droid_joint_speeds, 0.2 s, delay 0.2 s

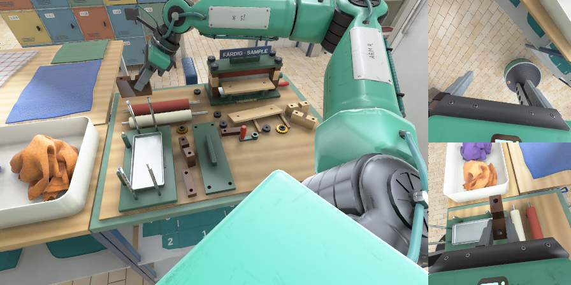R joints 113 62 -109 104 -64 52 -24, 631 -263 216, 34 54 -77, 85 -53 1, 23. L joints -5 115 20 111 118 -94 28, 442 454 300, 0 0 -100, 0 -100 0, 110. Torso joints 628. Base. Head -44 47. Camera 112 -55 534, 49 -47 -73, -69 -72 0

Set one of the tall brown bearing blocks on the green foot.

[0.05, -0.03, -0.13, 0.01, 0.02, -0.09, -0.02, 1.00, 0.00, 0.00, 0.00, 0.00, 0.00, 0.00, 0.00, 0.00, 0.000, 0.000, 0.000, 0.00, 0.00, 0.00]
